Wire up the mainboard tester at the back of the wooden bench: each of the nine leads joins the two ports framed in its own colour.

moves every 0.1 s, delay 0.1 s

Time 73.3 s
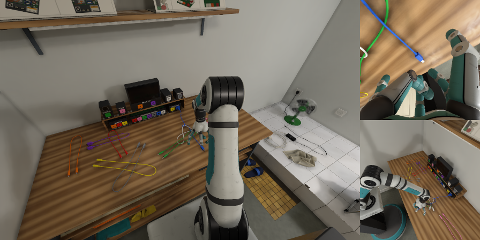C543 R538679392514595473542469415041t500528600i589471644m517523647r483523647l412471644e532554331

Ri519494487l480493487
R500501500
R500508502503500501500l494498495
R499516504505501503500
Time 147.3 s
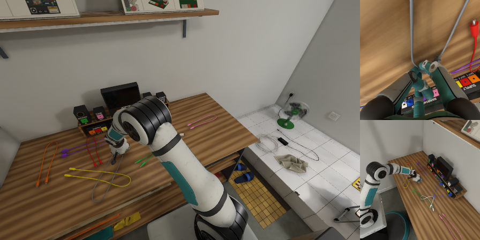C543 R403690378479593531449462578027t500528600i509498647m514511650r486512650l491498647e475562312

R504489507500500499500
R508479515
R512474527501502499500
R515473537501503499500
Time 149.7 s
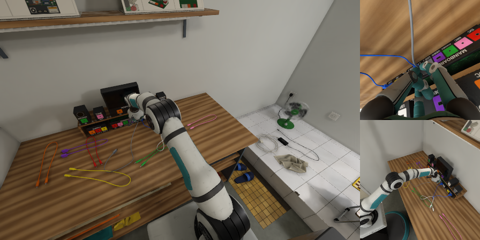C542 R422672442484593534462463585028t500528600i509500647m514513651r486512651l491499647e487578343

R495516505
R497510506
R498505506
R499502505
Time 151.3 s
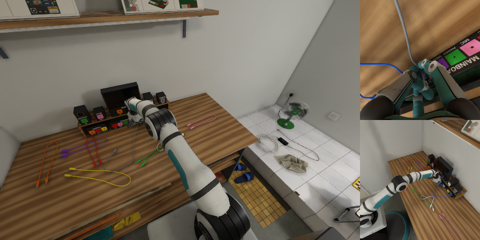C543 R413686441485593534462463585024t500528600i509494648m513509649r486506650l491493647e478594341

R501497501
R502497499
R503498498
R503498497
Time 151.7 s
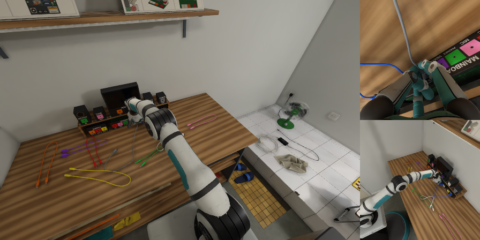C543 R414686441485593534462463585025t500528600i509495647m513510649r485508651l491495647e478593341

R503497497
hold
R501496499
R501496499
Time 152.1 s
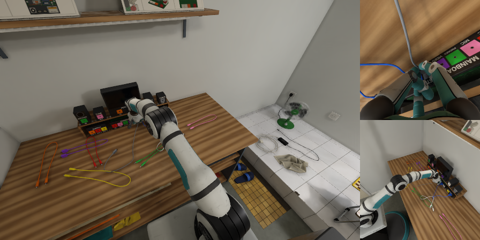C542 R419683446484593534462462584027t500528600i508498647m512512650r485510651l490497647e484588346

R501497500
R500498501
R500499502
R500499503
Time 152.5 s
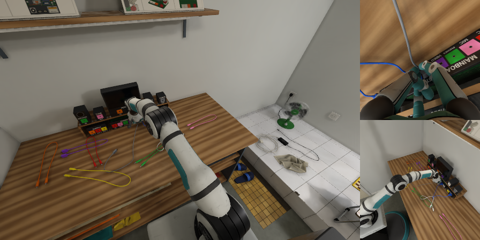C542 R418682446484593534462462584026t500528600i508498647m512512650r485510651l490497647e484588346

R500499504
R499498504
R498498504
R498498505
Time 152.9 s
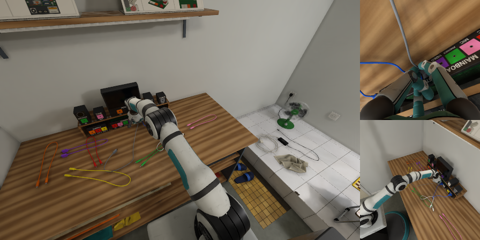C543 R414685441485593534462463585026t500528600i508496647m512511649r484509651l490496647e478593341

Ri500503499l504503498
Ri500505499l507506498
Ri500508498m489500497r514496495l509509496
Ri498512497l511513494
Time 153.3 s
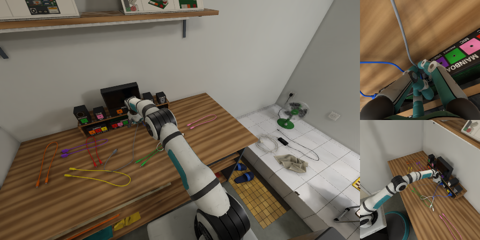C543 R414685441485593534462463585024t500528600i508494647m512509649r484507651l490494648e478594341

Ri496515496m488501497r513495496l512517491
Ri494517494m487500496r513494495l512519488
hold
R499497504
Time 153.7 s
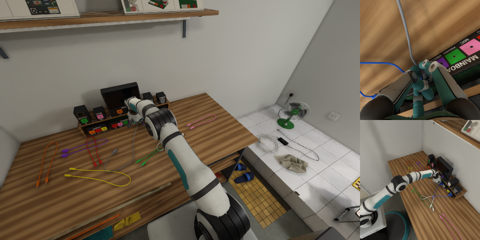C543 R414685441485593533462464585025t500528600i510496648m513510649r486507651l492495648e478594341

R500498501i496501498r513492494l500503499
R502498499i494500497r513491494l500504498
R503499497i491500496l500505498
R504499496i490501495r515490493l502508496
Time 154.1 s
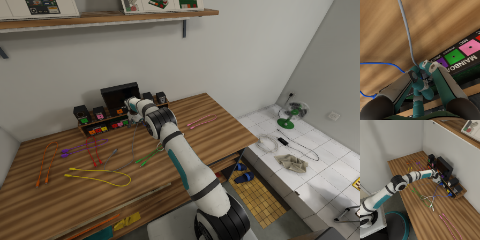C543 R414685440485593534462463585025t500528600i510497648m513512649r485507651l491495648e478592340

R503499496i489502494m489497496l504510496
R502500497i489502494m490497496r516489492l506511495
hold
hold
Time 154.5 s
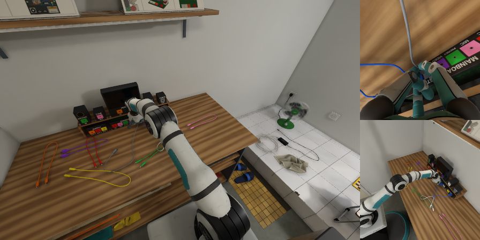C542 R419683445484593534462462584026t500528600i508497647m511512649r484508652l490497647e484587346

hold
hold
hold
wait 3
R500499499500500499500
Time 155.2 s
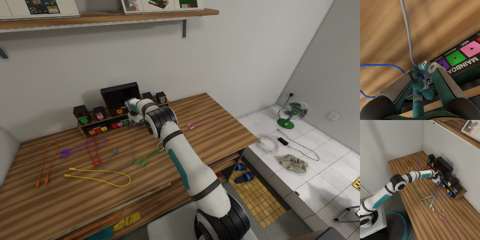C542 R419683445484593534462462584026t500528600i508498647m511512649r484508652l490497647e484587346

R499500499
R499500500500501500500
R500499502
R500498502
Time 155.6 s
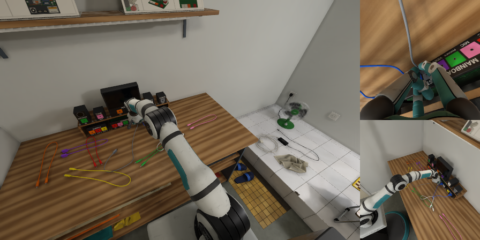C542 R418683445485593534462463585026t500528600i508498647m511512649r484508652l490497647e483588346

R500498502
R500498502
R500499502
R500499503i500500499l504501499
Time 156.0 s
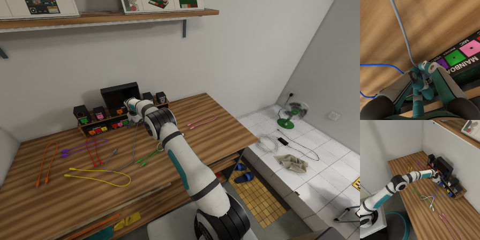C542 R418683446485593534462463585026t500528600i508497647m511512649r484507652l490497647e483589347

R500499503l506502499
Rr516490493l508504498
R501498502i496503497m489498496r514493494l507508497
Ri492504496m488498496l506512495
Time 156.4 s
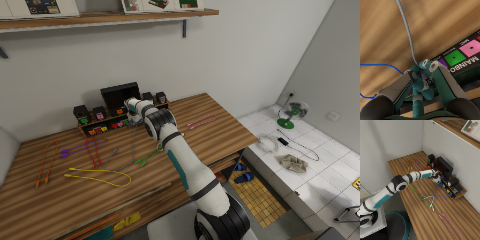C542 R417683447485593534462463585024t500528600i511496648m512511649r485504651l493493648e483591347

Ri488505495m488497496r513494495l504516494
hold
R502497504
R502497506501499501500i497500498l499503499
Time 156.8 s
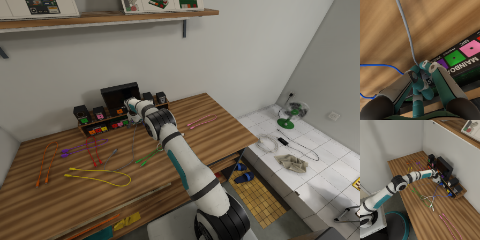C543 R413686440486593534463463585025t500528600i510498648m512512650r485505652l493495648e478594341

R502497507i495500497r514492494l499505498
R502498507i494502494m489498496l500508496
Ri492505493m489500497l500513495
R502498505i490509492m489502498r514494495l501518495
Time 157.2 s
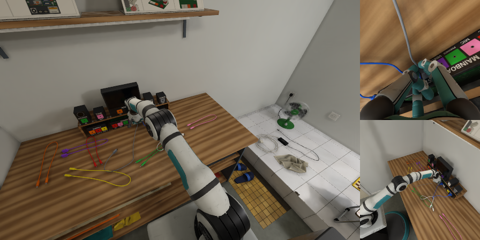C543 R413686442485593534462463585023t500528600i510494648m512509649r485503651l491492647e478595341

Ri489512493l504520495
hold
hold
Ri499505501l503506500
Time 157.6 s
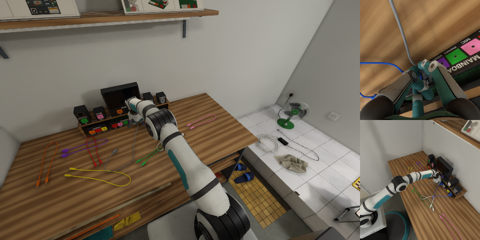C543 R414686442485593533462463585024t500528600i508495646m512510649r484505652l490494647e478595342

Ri499507500l505508499
Ri498509499l506512497
Ri495513496r513493494l506517495
Ri492516494r514491494l506521493
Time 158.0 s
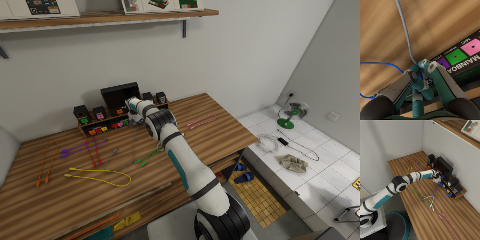C543 R414686442485593533462464585023t500528600i510494649m513510649r485503652l493493648e478595342

Ri490518491l506521491
hold
R500498506
R501498503
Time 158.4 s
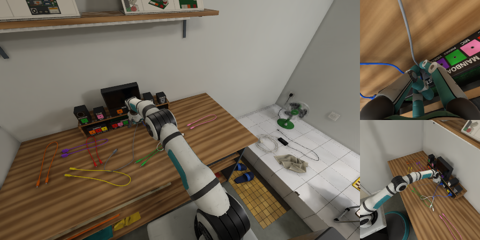C543 R414686442485593533462464585024t500528600i511497649m513511650r486504652l494495647e478595342

R503498500i495501497l498505500
R503497499i492500494l497506499
R502497497503500499500i491498494l498503500
R500498495508496496500i489498493m490498497
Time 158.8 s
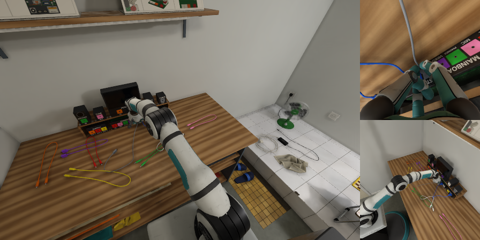C542 R419683447485593534462462584025t500528600i510497648m511513650r485504652l493494647e483589347

R499499495511494495500i487499492r515492494l500504500
R499499497508496496500i487499493m492498497r516493494
hold
Ri502502503r518491493
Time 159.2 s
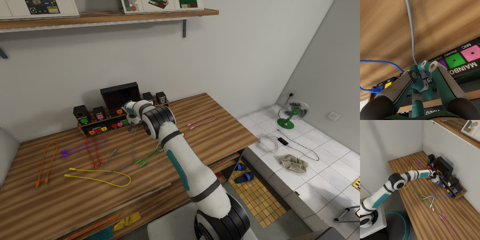C542 R418683446488589544454456577025t500528600i506496645m510512650r484503652l492493647e482585344

Ri502503503
Ri502504502r517492493
Ri500502500l497505501
Ri498500499
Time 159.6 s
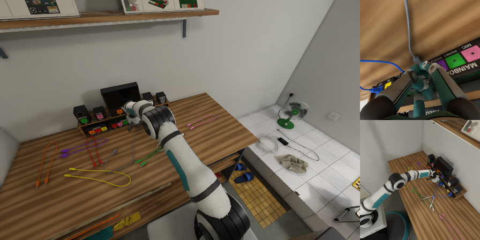C542 R418683446488589544454456577017t500528600i510499648m504512648r493503650l497493645e482585344

Ri498499499
hold
Ri498499499
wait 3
R502491498
R503485496499500501500
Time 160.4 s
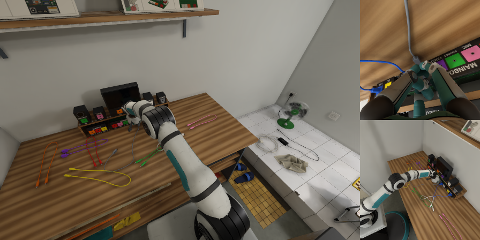C542 R418683446488589544454456577016t500528600i509498648m504512648r494503650l497493645e482585344

R504484494497504502500
R506489494495508502500
R506491495494510502500
R505490495493510503500
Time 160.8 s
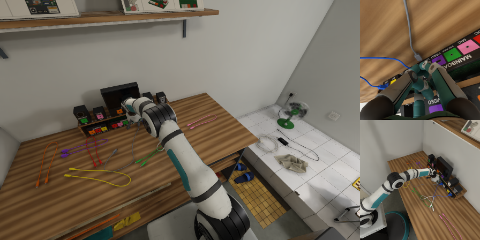C542 R419678444489590541460458581016t500528600i509498648m504512648r494503650l497493645e483581343

R505490494493510503500
R505491494494509503500
R504494496496506502500
hold
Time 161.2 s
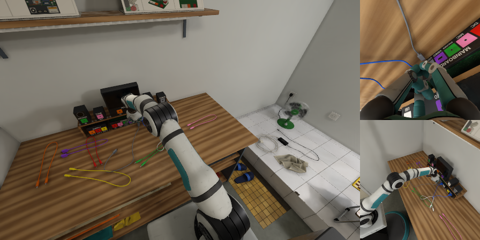C542 R421674441490594533475466590016t500528600i509498648m504512648r494503650l497493645e484580343

hold
hold
Ri511495501m510507500r502501500l487502501
Rr496511503
Ri511496501m510508500l487502501
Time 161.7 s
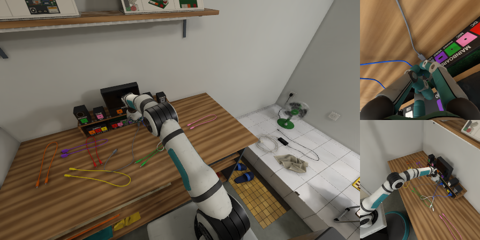C542 R421674441490594532476466591019t500528600i513496648m508514647r494505651l493493645e484580343

Ri527491507m507507499r494510503l473494509
Ri527491506r493510502l474492508
Ri527491504r493510501l474491506
Ri528491501r493510501l473491503
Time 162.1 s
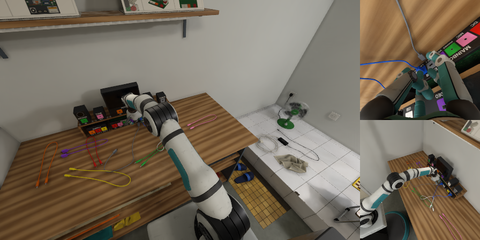C542 R421674441490594532476466591035t500528600i539487654m516522646r488517654l466489653e484580343

Ri528491498r493510500l472491500
Ri528491496r493510499l472491498
Ri524492494r494509499l472491495
Ri522493492r497504498l474492492
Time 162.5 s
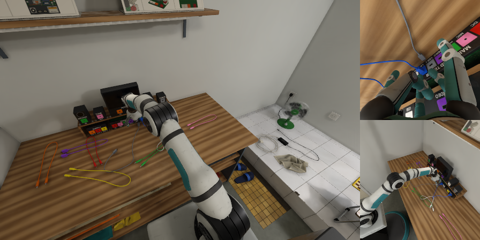C542 R421674441490594532476466591043t500528600i567478654m517523646r481526654l439480654e484580343

Ri519494491r501499497l477493491
Ri509497495r503496496l489497495
Ri516495490r504494496l484495490
Ri518494488r503495496l483494489
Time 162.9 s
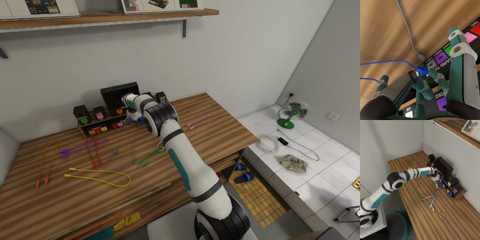C542 R421674441490594532476466591044t500528600i590471645m517523646r481527650l411471646e484580343

Ri519494486l482494487
Ri513496489l485495488
hold
hold
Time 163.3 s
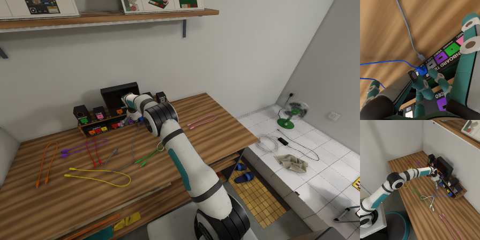C542 R421674441490594532476466591041t500528600i609465631m517523646r483523647l392465632e484580343

hold
Ri503499498
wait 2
R500511502
R499523504501501499500
R499530504
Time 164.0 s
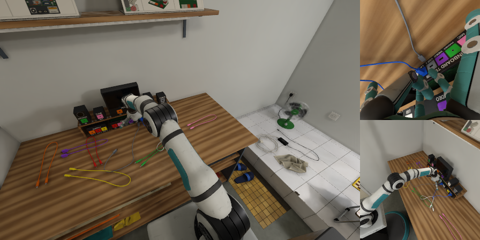C542 R421677442491594532476466591041t500528600i612464629m517523646r483523646l390464631e484581344

R499527503501501500500
R500522502
R501516500
R501511499
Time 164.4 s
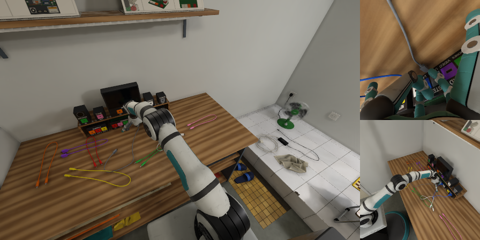C542 R421688443492594534477465591040t500528600i612464629m517523646r483521646l390464631e482589346

R501511499r501504502
R501509501r501508503
Rr498510504
R502505501r495514505
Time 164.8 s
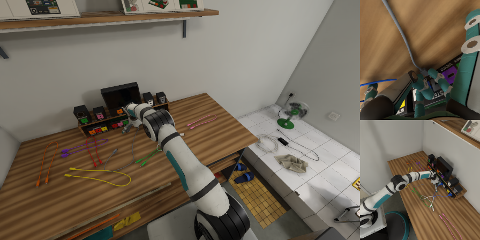C543 R416694437492593535478464591037t500528600i612464629m517523646r486519645l390464631e476594340

Rr492518506
Rr489521506
Rr487522505
Rr488518502
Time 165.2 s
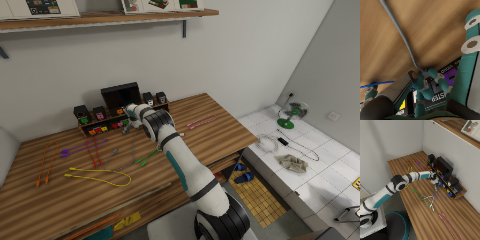C543 R415695436492593535478464591041t500528600i612464629m517523646r484524648l390464631e476595340

Rr489515501
Ri500499500r491512499
Rm497497500r498503500
Ri499499500r501499500
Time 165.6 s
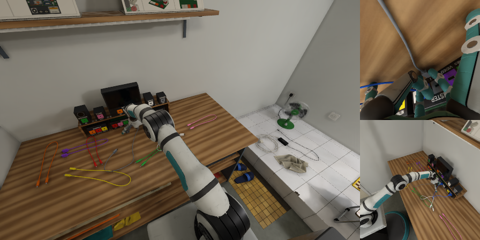C543 R415695436492593535478464591041t500528600i612464629m517523646r483523646l390464631e476595340

Ri498500501m498497500r504497502
Rr506496502
Ri501500500m499499500r506497502
Ri502500498m497500500r504500502
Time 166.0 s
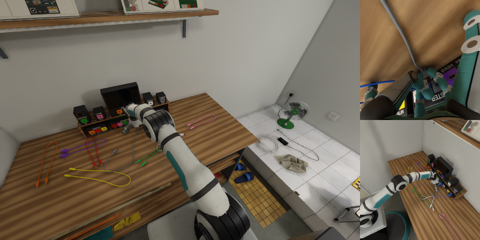C542 R420691443492593535477464591034t500528600i610464630m516519647r487518646l390464631e481592347

Ri503501498m494500500r502503501
Ri501501500m492501500r500507500
Rm490502499r497510498
Ri499500500m489502498r496512498
hold
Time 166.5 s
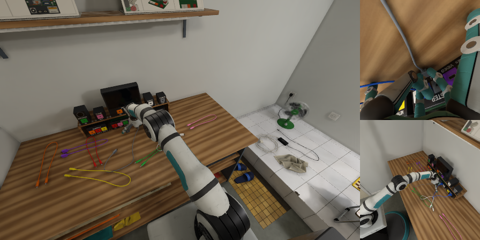C542 R420692443492594534477465591035t500528600i613464629m515520647r486518648l390464631e481592347

Rm502498499r502500501l497498498
R504499502i499499501m504495498r504499503l496497497
R504499502i501497499m506493497r508497502l496497496
Ri502497498m503494497r506500502l500500499
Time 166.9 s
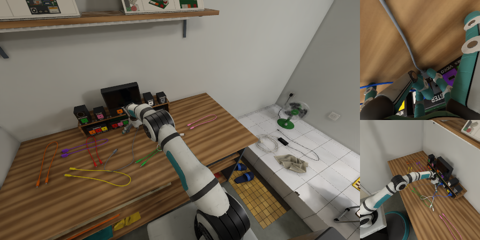C543 R416695437492594534478465591036t500528600i610465630m515520647r485519646l387463628e476595340

Ri501499499m499497498r504501501l502501501
Ri500501500m494501500r500504500
Rm489506501r497506498
Rm498506500r494510500l499500499
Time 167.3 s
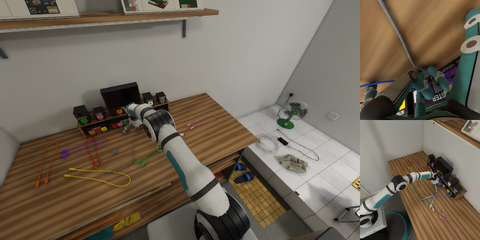C542 R420692443492594534477465591033t500528600i612463629m519516645r489518648l390464630e481592347

Rm503507499r493513500l498500499
Rm510506497r494515502l497500498
Rm514503497r493517504l497499498
Ri499500501m507498499r494516506
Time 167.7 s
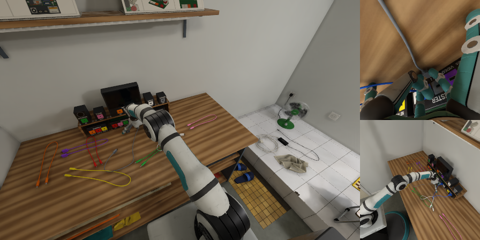C542 R420692443492594533477466591040t500528600i612464629m520523644r486521645l388464629e481592347

Ri499499501m499496501r496513505l501500501
Rm495496502r497510505
Ri498498501m495497501r497509504
Ri496499502r497509504
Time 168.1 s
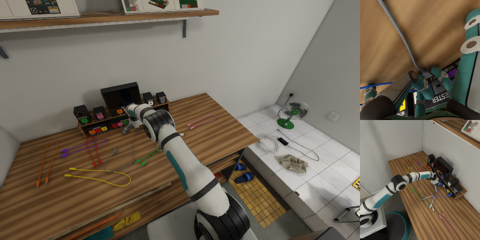C543 R416695436492594534478465591042t500528600i612464629m525521644r486523648l387464628e476595340

Ri495501503r496508503
Ri495502503r495508502l501500500
Ri497503502r494508500
Ri501503500r494508499
R501500501i505501497r494508498
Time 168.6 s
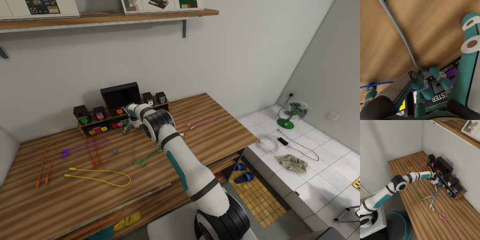C543 R416695436492594534478465591040t500528600i608464632m522519644r486522649l389464629e476595340

R499499500i508500495
R496498499i507498495r493510502l498499499
R494498499i505496495r495511505l497498498
R494498500i499498500r502508504l498498498
